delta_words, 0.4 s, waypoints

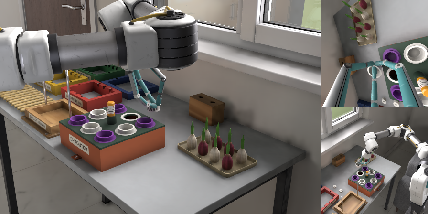R -14 476 1185, 37 91 18, -93 36 11, 2, tips 0 -7 199, 6 3 199, -8 5 200. Base. Camera 605, 0 38 92, 100 0 0

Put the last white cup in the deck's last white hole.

R left 69 down 14 near 1 tipaway 0 close 2t500503499i491499497m511496496 B500500500
